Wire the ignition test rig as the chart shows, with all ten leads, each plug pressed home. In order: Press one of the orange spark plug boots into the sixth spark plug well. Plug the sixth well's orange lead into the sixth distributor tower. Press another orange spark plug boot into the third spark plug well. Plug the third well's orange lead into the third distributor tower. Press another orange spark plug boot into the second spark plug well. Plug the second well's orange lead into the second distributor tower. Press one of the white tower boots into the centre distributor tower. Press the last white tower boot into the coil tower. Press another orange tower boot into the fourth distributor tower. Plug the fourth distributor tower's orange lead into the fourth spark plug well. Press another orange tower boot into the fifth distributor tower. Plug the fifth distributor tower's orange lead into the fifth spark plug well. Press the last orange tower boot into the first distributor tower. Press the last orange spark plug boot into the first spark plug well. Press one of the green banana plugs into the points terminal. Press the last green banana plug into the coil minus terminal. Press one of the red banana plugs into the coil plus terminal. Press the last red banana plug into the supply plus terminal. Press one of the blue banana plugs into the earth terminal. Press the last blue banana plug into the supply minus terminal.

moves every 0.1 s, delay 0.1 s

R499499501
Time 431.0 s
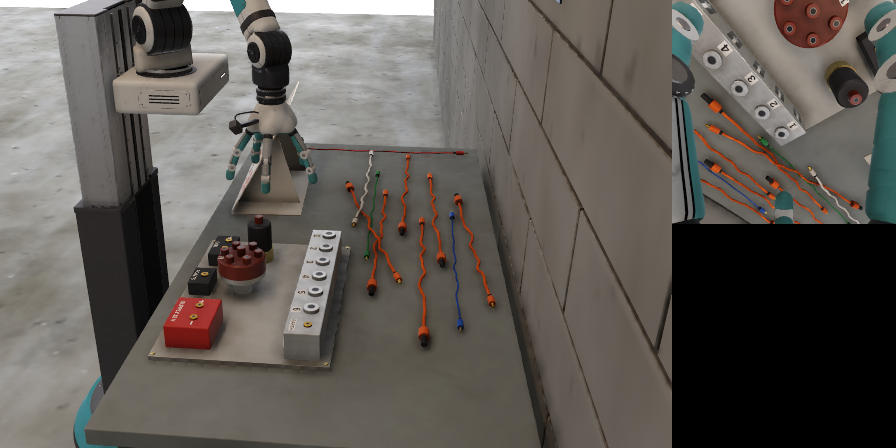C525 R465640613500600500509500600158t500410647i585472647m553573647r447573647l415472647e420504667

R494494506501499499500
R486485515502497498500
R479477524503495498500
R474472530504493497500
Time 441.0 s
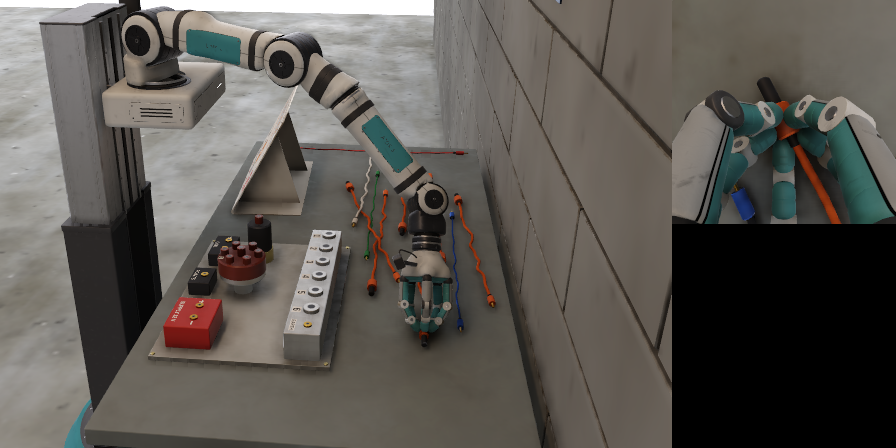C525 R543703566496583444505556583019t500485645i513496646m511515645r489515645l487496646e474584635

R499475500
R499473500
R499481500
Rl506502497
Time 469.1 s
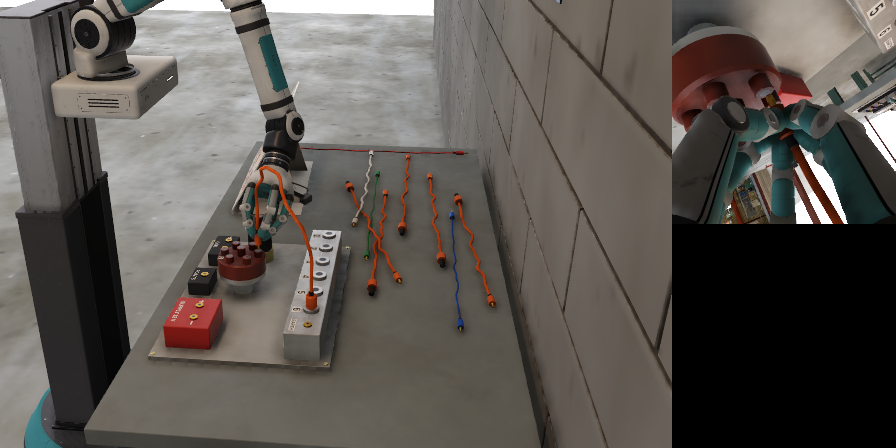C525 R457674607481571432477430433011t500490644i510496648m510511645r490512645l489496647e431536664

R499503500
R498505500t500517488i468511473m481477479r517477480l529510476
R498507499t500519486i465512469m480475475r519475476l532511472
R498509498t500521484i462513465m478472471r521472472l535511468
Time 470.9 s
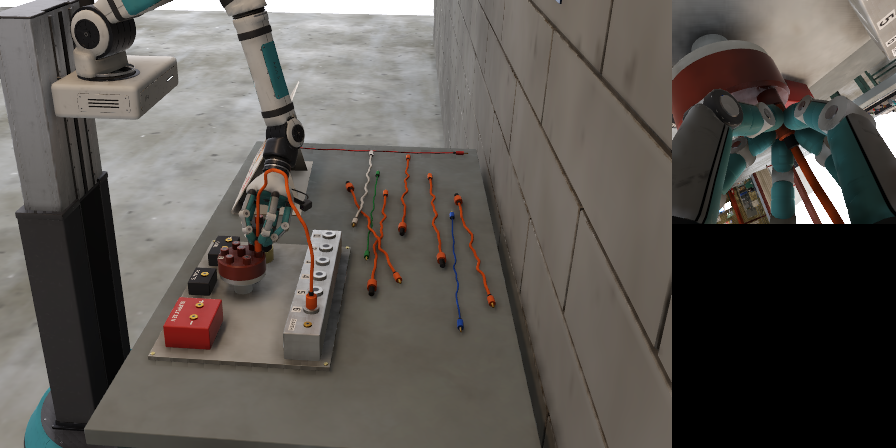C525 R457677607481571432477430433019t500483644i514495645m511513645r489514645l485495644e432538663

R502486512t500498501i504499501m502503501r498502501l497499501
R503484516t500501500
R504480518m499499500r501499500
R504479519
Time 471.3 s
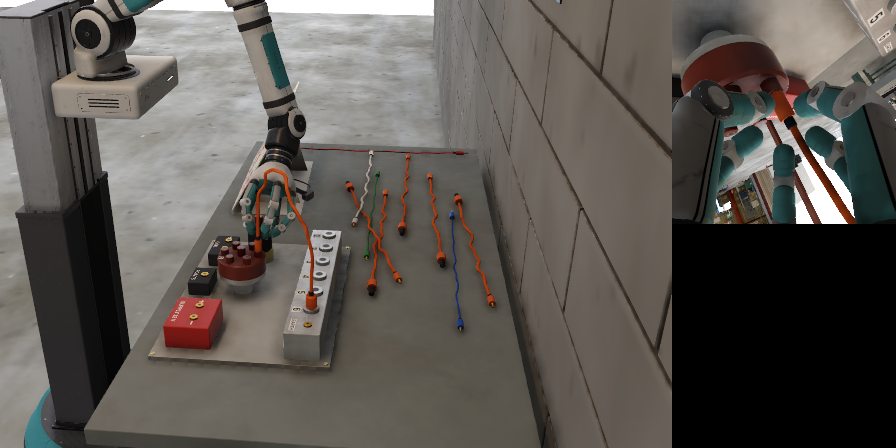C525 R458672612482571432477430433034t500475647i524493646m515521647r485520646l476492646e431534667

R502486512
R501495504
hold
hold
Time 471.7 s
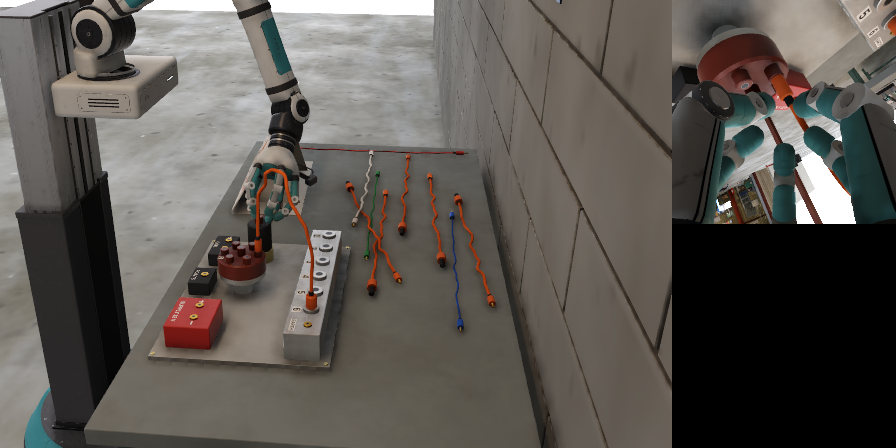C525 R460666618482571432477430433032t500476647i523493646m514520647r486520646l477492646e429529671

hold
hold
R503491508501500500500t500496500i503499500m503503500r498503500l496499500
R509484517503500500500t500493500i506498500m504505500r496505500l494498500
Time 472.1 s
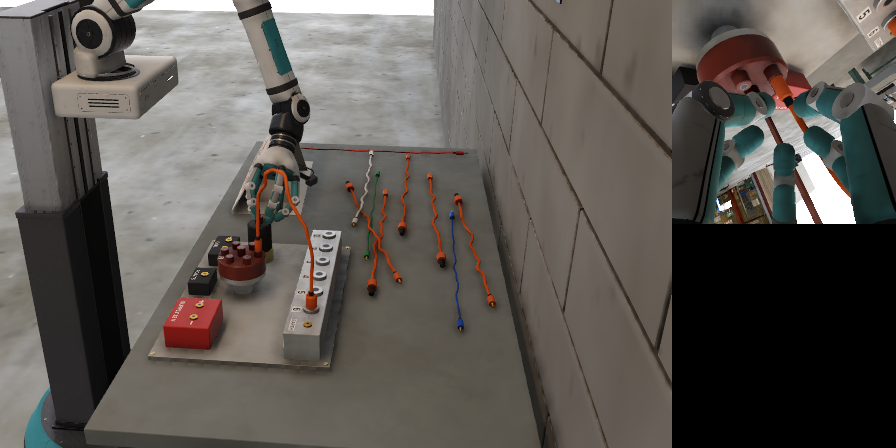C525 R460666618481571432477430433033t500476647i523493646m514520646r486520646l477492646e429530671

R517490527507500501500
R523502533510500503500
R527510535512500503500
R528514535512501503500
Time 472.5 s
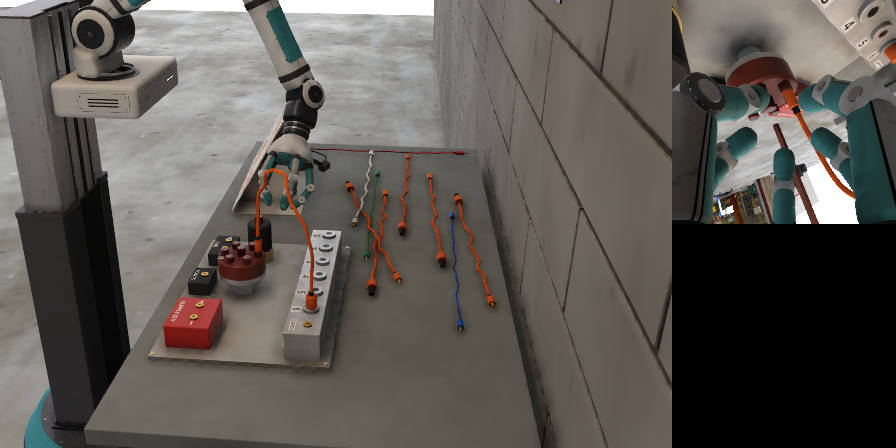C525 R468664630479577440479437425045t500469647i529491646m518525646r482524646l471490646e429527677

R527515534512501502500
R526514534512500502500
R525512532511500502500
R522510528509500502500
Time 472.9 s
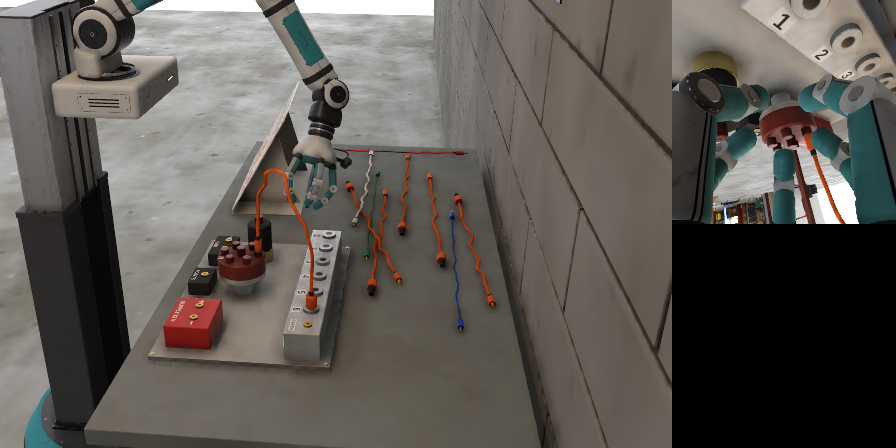C525 R482671648475586456481451415045t500469647i529491646m518525647r482525646l471490646e435536682

R512506517506500501500
R503502505
hold
hold
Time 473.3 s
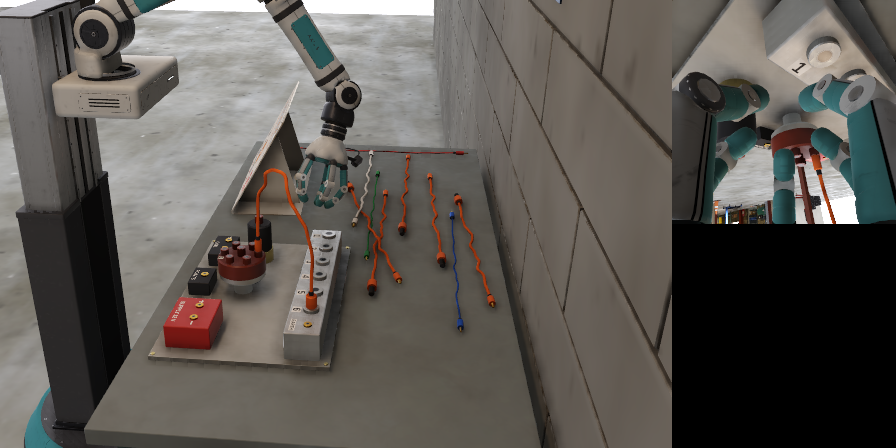C525 R485673652474588460481455413045t500469647i529491646m518525647r482525646l471490646e437538683

hold
hold
B502501500
B508502500
B517505500
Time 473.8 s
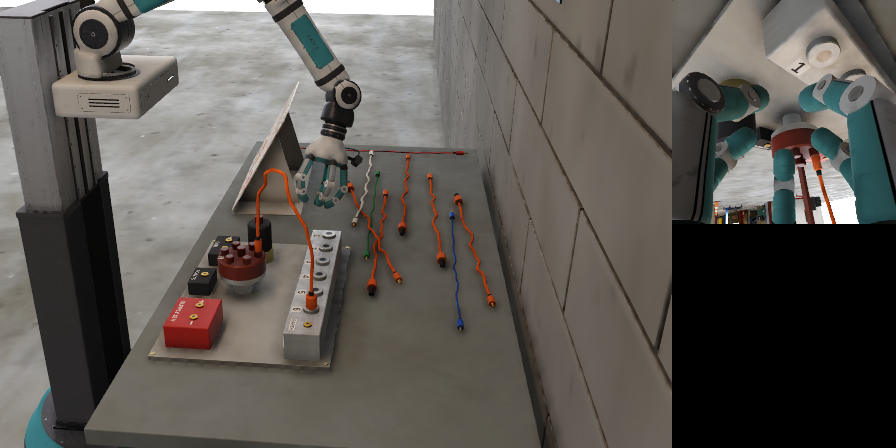C525 R486673652475588460481455413045t500469647i529491646m518525647r482525646l471490646e438538683

B526508500
B533510500
B538511500
B543512500
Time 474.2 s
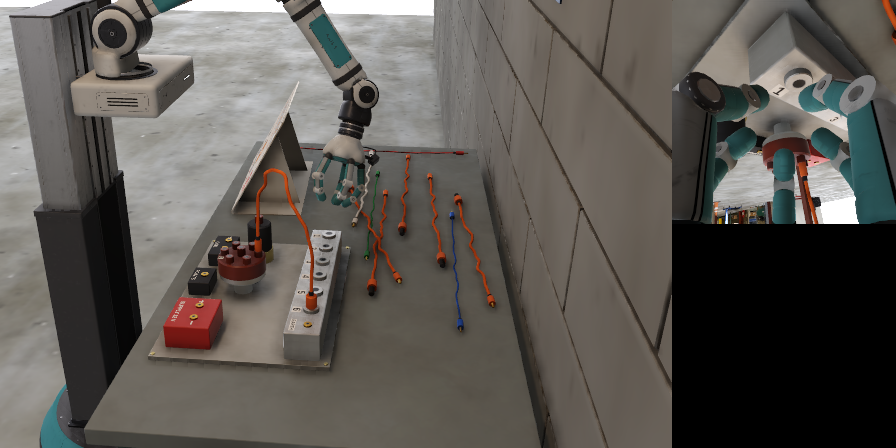C525 R498673655475588460481455413045t500469647i529491646m518525647r482525646l471490646e448539685

B546513500
B546514500
B545514500
B542513500
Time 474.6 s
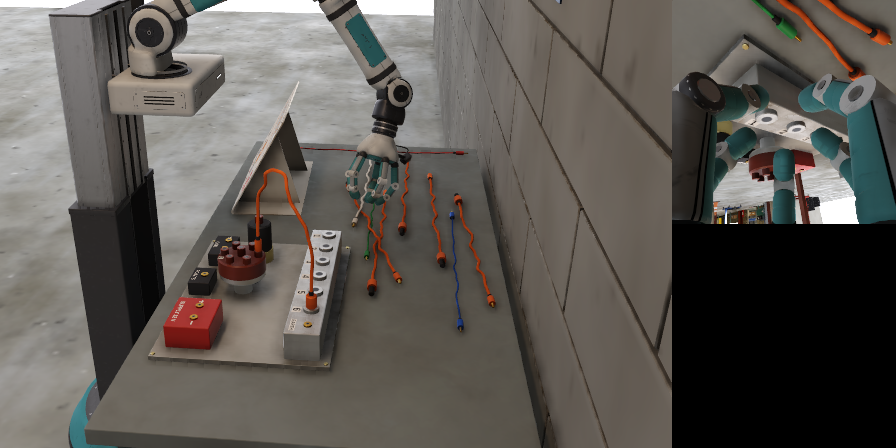C525 R518673659474588460481455413045t500469647i529491646m518525647r482525646l471490646e467539689

B537511500
B531509500
B524507500
B516505500
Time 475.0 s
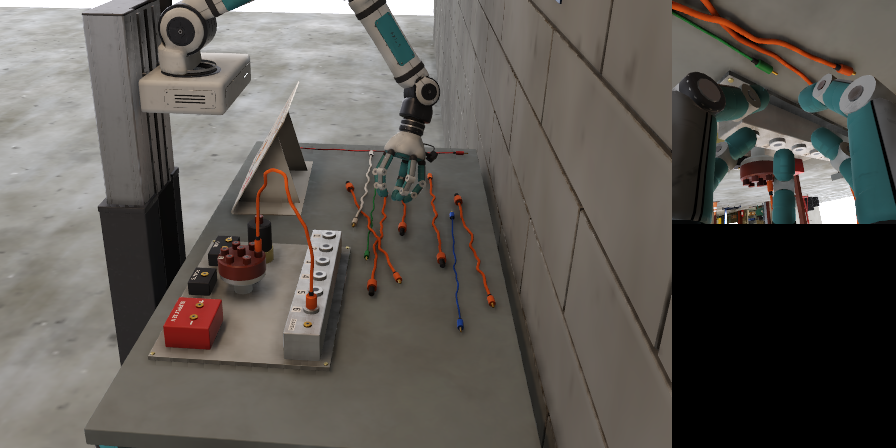C525 R533673662474588460481455413045t500469647i529491646m518525647r482525646l471490646e484538693

hold
hold
hold
hold
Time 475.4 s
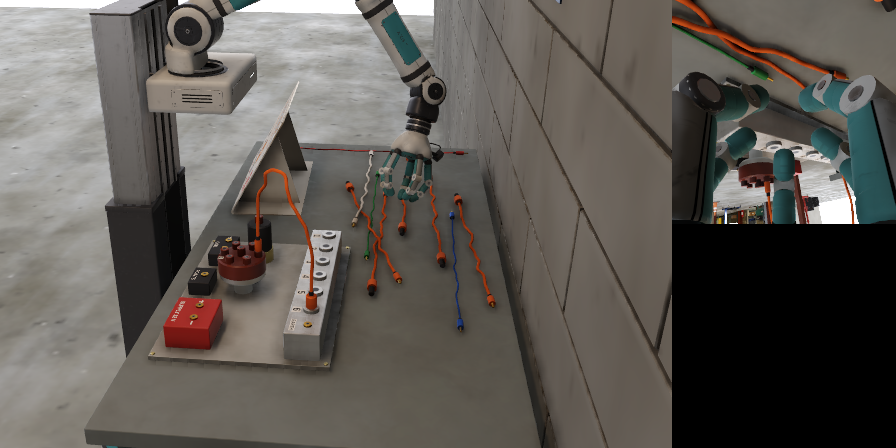C525 R536673663474588460481455413045t500469647i529491646m518525647r482525646l471490646e488538693

hold
hold
hold
hold
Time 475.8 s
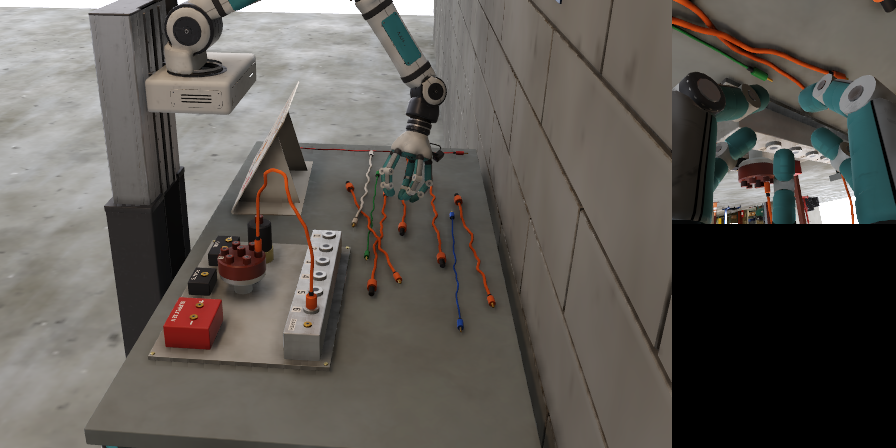C525 R536673663474588460481455413045t500469647i529491646m518525647r482525646l471490646e488538693

R508500511506499498500
R518502524511498497500
R523502532515497496500
R525503534517497495500
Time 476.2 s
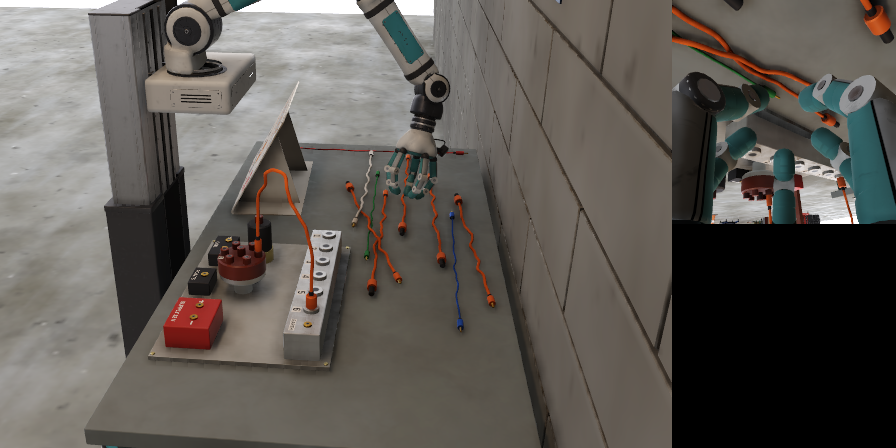C525 R541674670478592469482465408045t500469647i529491646m518525647r482525646l471490646e488539694

R525503534517498495500
R525503534517497495500
R526503534518497495500
R526503534518497495500
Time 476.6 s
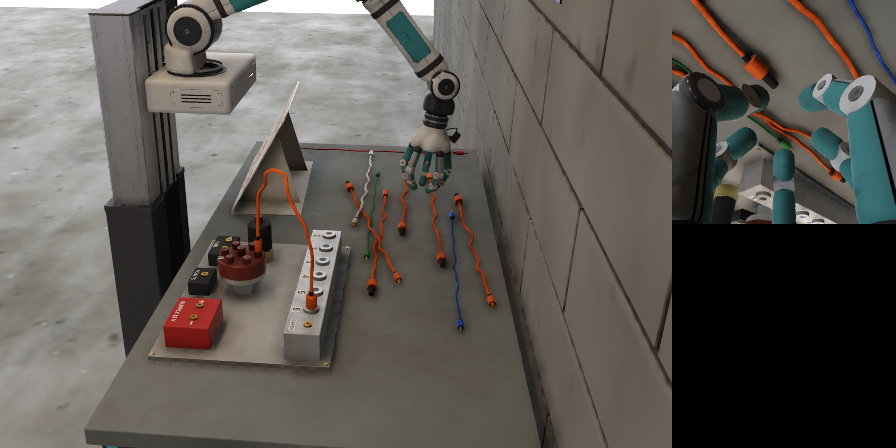C525 R555676688486599495485493401045t500469647i529491646m518525647r482525646l471490646e490542695

R526504534518497494500
R526504535518497494500
R525505535518497495500
R525505535518498495500
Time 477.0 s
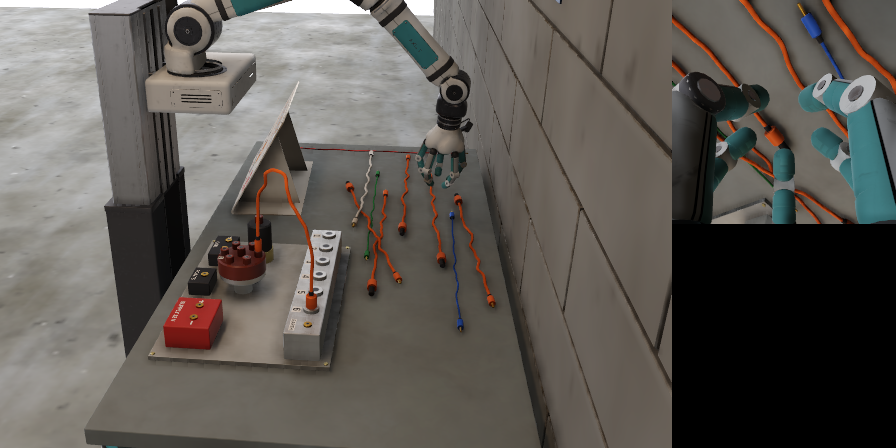C525 R565677702492598517489516402045t500469647i529491646m518525647r482525646l471490646e493547696

R526505534518498495500
R525507534518497495500
R525510534518497494500
R523514531518497494500
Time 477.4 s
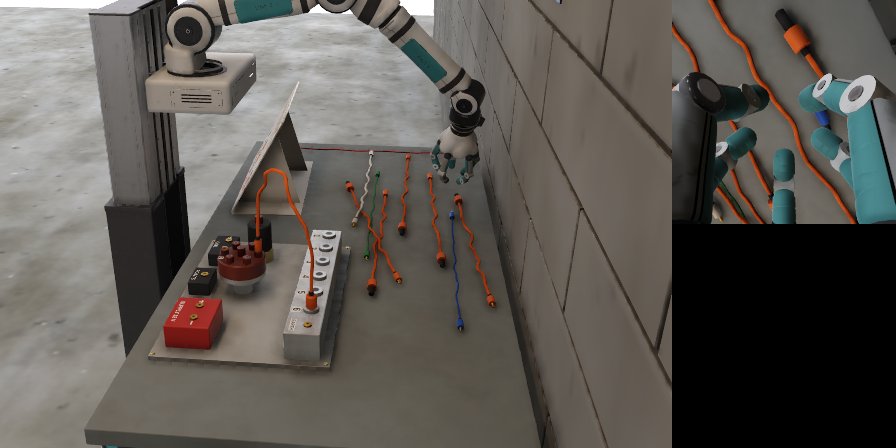C525 R576680718497591541495541409045t500469647i529491646m518525647r482525646l471490646e497559696

R517521522514498496500
R509527512509499497500
R503518505
R499506500
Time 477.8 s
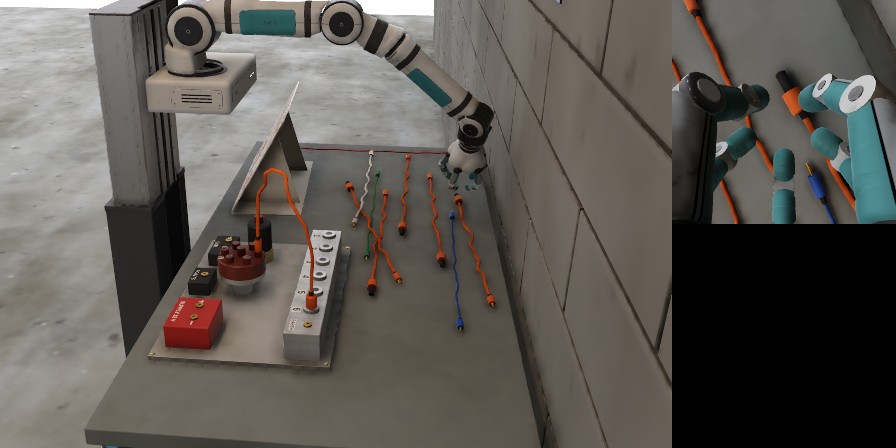C525 R583690727500583556500556417045t500469647i529491646m518525647r482525646l471490646e500577696

hold
hold
hold
hold
R500512505500499500500
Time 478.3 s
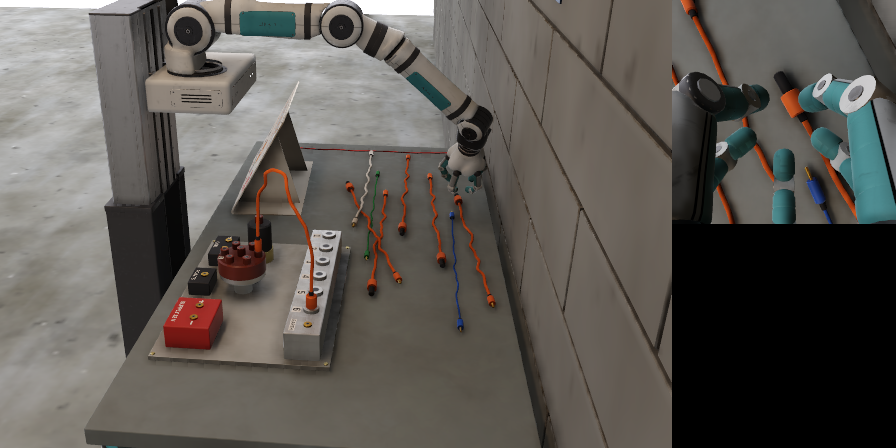C525 R583690727500583556500556417045t500469647i529491646m518525647r482525646l471490646e500579696

R500524511
R498526513500499501500
R499519510
R498514505
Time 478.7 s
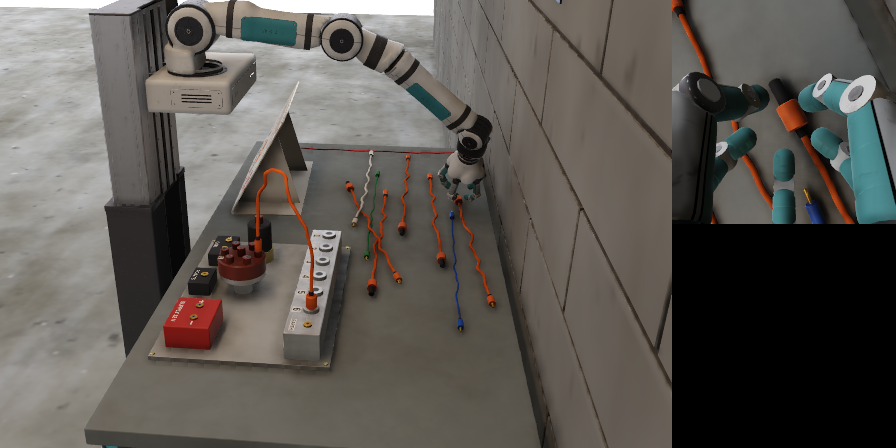C525 R583698731499583556501556417045t500469647i529491646m518525647r482525646l471490646e500588698

R498509501
R499505499
R499504499
R499502499
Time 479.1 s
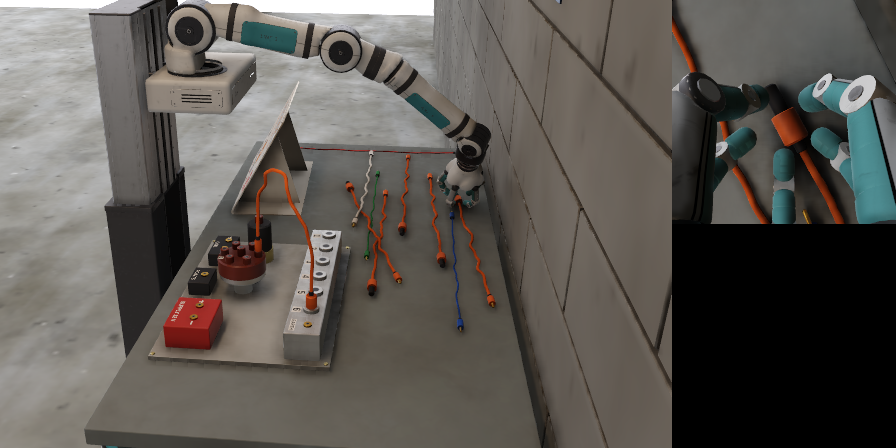C525 R583703733499583556501556417045t500469647i529491646m518525647r482525646l471490646e499594699

Rt500502500i499500500m499499500r501499500l501501500
R498500498t500505500i496501500m498497500r503497500l504502500
R498500498t500505500
R498500497t500505500i496501500m498497500r503497500l504501500
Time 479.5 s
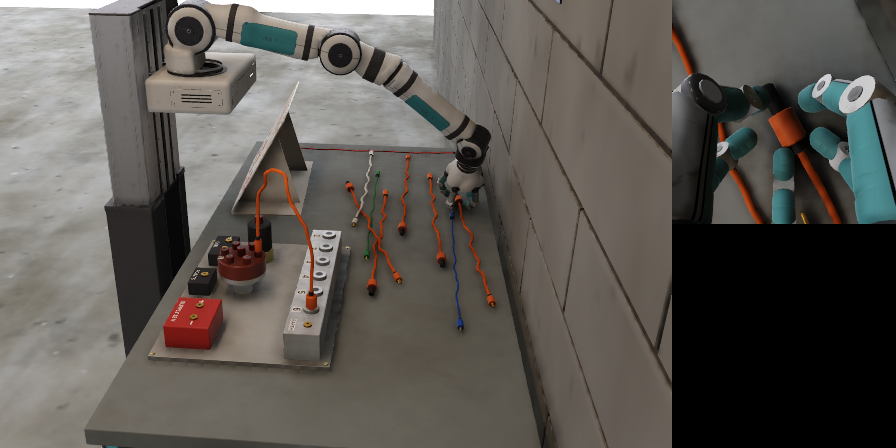C525 R583704732499583556501556417040t500472647i527491646m516522646r484523646l473491647e499596699

R499500497t500505500i495501500m498497500r502497500l505501500
R499500497t500505500m498497500r502497500
R499500498t500505500i495502500m498497501r502497501l505502500
R499500498t500505500i495502500m497497501r502497501l505502500
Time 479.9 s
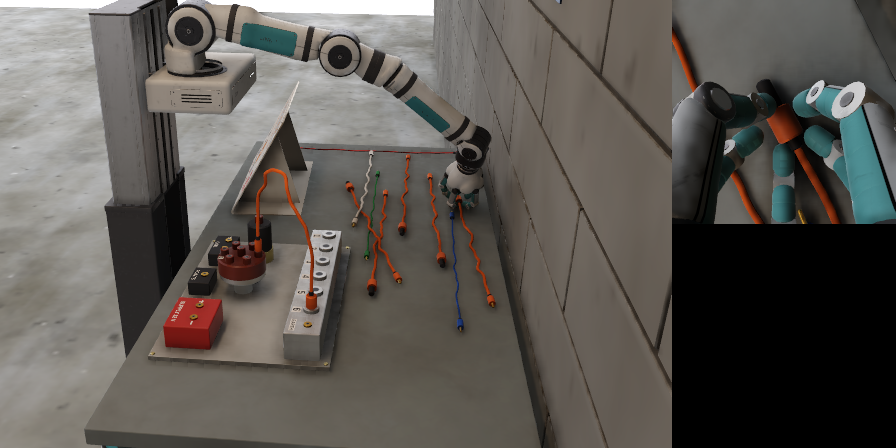C525 R583705731499583556501556417029t500478647i523492647m514518646r486519646l478493647e499597698

R498501498t500505500i495502500m497497500r503497500l505502500
R498501497t500500499i495502500m497496500r502498500l505502500
Rt500500499i495502500m499500500r500501500l505502500
R499501498i495502500l505502500
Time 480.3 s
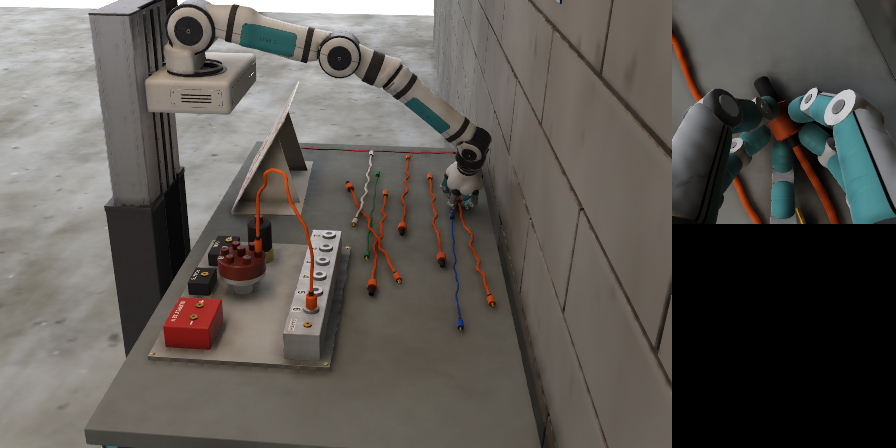C525 R583705730499583556501556417023t500479647i517495647m512515647r488515647l483495647e498597698

Ri495502500r500502500l501500500
R498500499t500503499i497501498m498499499r503499499l504501498
Rt500507497i492502495m494493496r506494496l509503494
Rm495493496
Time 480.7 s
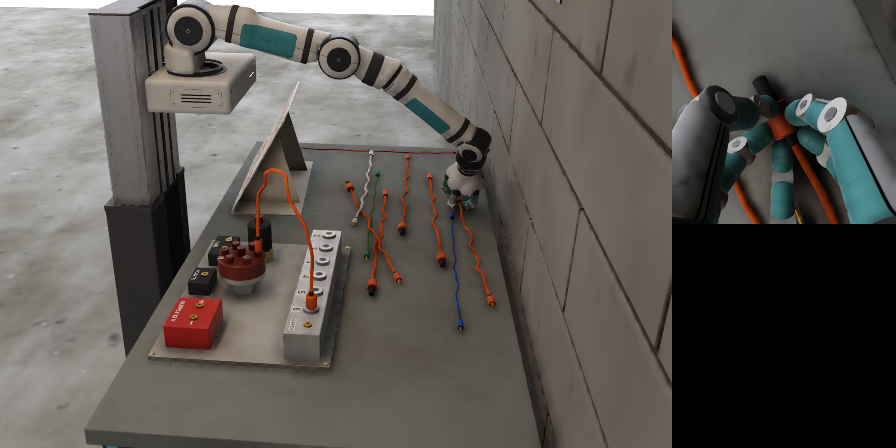C525 R584705730499583556501556417024t500479647i514496648m511515646r487515646l484495647e498598698

hold
R498499499l508503496
R498496499m495495497
R498491499
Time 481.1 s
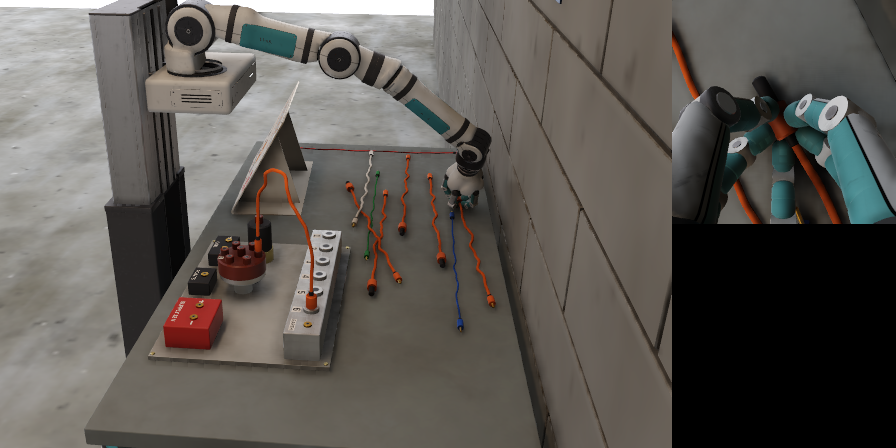C525 R583705730499583556501556417021t500480647i514496646m511513646r489514645l486496646e499597698

R499485499
R499480499
R499474499m495495497
R498473500
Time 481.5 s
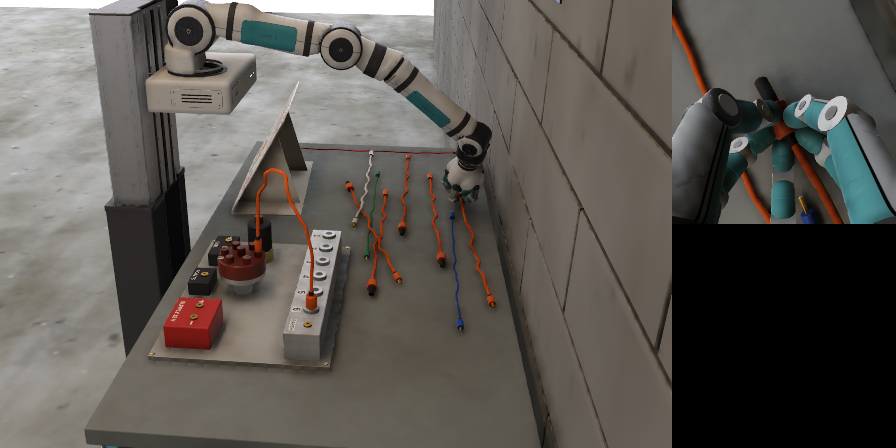C525 R583699730499583556501556417018t500483645i513496646m511513646r489514645l486496646e500587698

R498482500
hold
R499498499
hold
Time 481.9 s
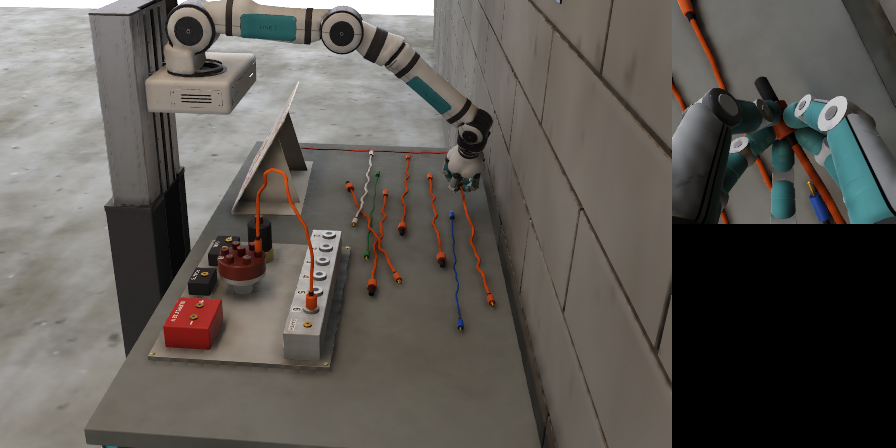C525 R583693730499583556501556417018t500483645i513496646m511513646r489514645l486496646e500583698

hold
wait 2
R498498499
hold
hold
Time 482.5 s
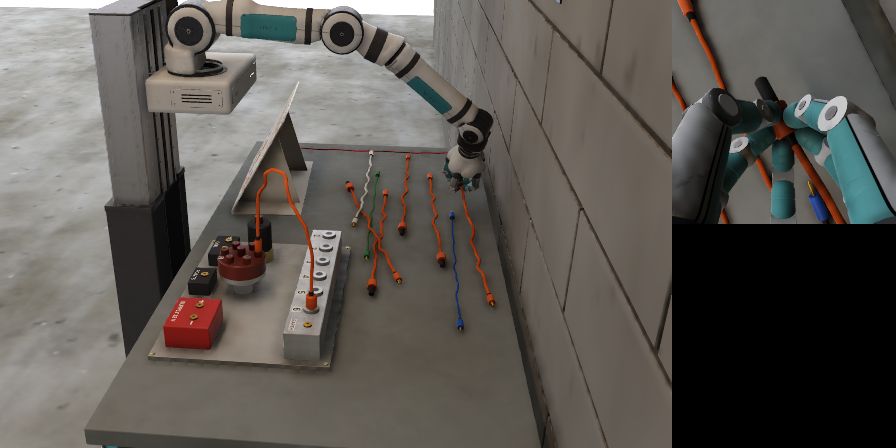C525 R583693730499583556501556417018t500483645i513496646m511513646r489514645l486496646e500582698

hold
R498483495499499499500
R496467491498498499500
R494456484495497498500
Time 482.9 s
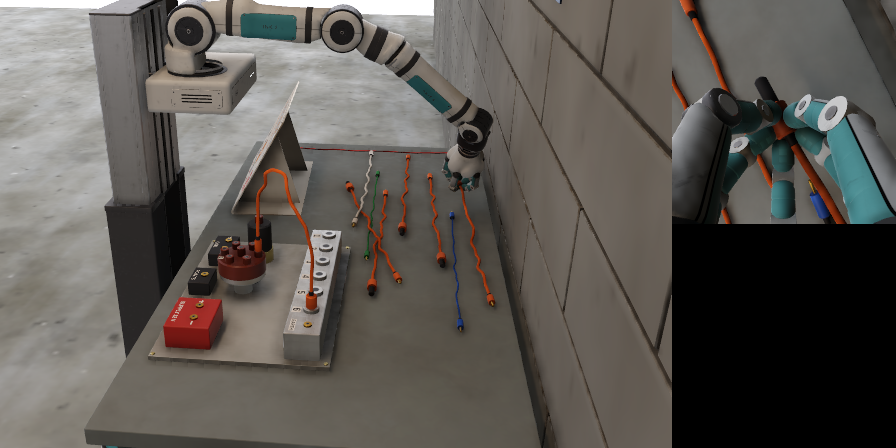C525 R583688729499583555502555417018t500483645i513496646m511513646r489514645l486496646e499575697

R492455478493496497500
R492453474492495497500
R491454473492495497500
R491454473492495497500
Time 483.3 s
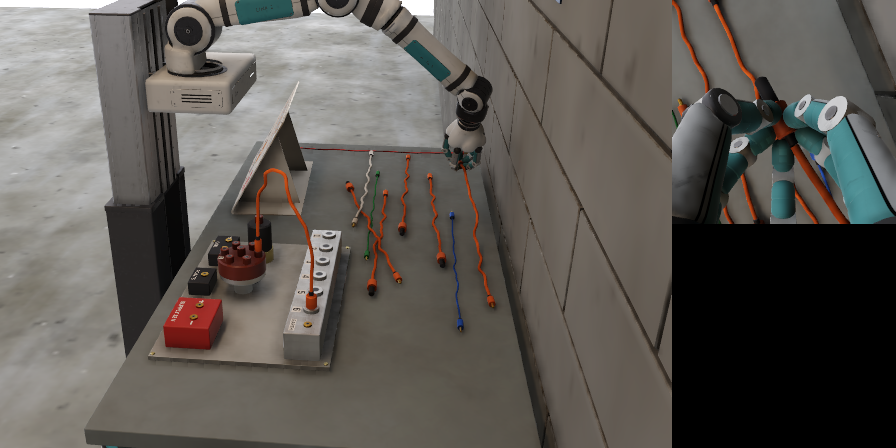C525 R581672721500588548508548412018t500483645i513496646m511513646r489514645l486496646e497559696

R491454473492494497500
R491455473492494498500
R490455473492495498500
R490455472492495497500
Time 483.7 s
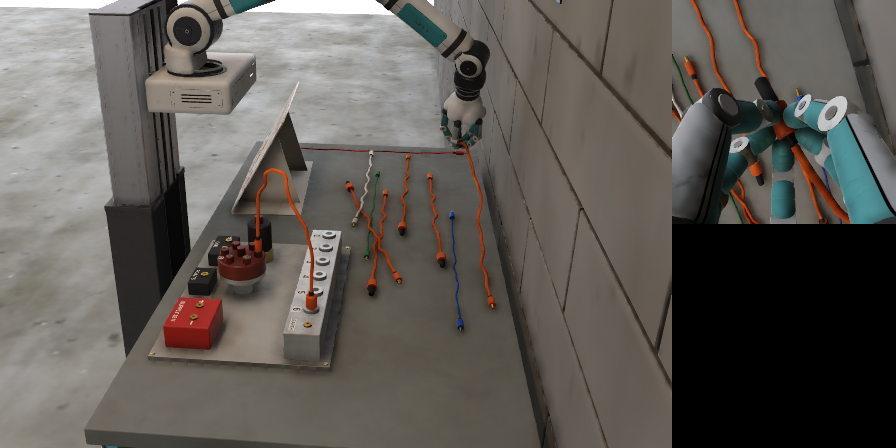C525 R577653710501593537517537409018t500483645i513496646m511513646r489514645l486496646e490541694

R491454472492495497500
R491455472492495497500
R491455472492495497500
R490456473492494497500
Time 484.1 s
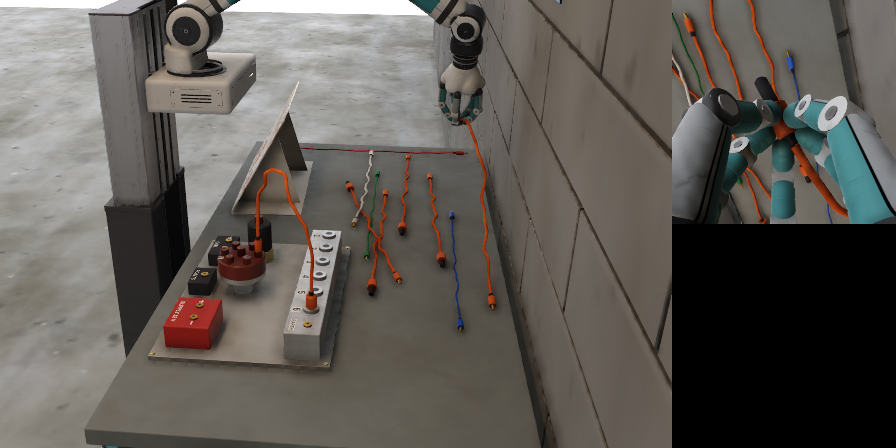C525 R573632696504597525527523406018t500483645i513496646m511513646r489514645l486496646e478525692

R490455473492495497500
R490456473492495498500
R491456473492495498500
R492458474492495497500
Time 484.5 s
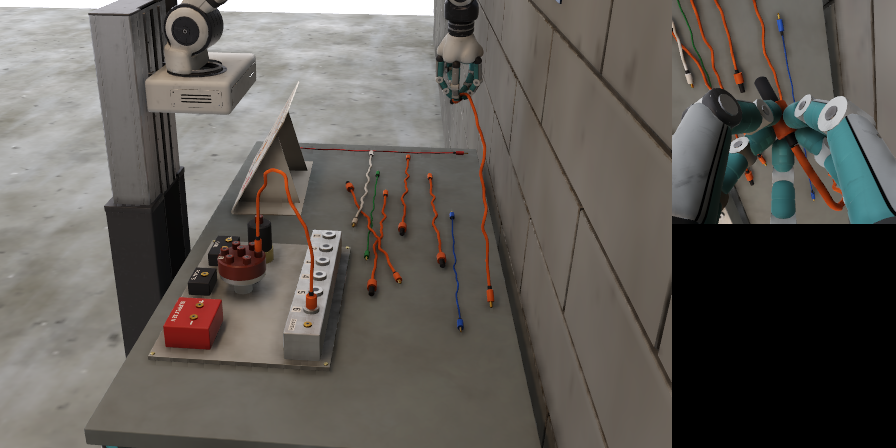C525 R570615686506599516534513407018t500483645i513496646m511513646r489514645l486496646e471518691

R491461476493496497500
R491465478494496498500
R492468480494496498500
R493471482495497498500
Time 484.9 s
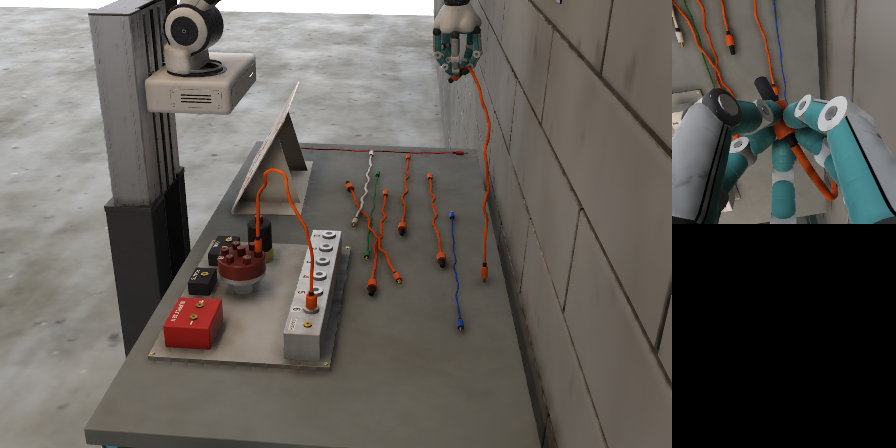C525 R567599675510599506540502409018t500483645i513496646m511513646r489514645l486496646e463511690

R493474484495497498500
R494478486496498498500
R494482489496498499500
R494486492497498499500
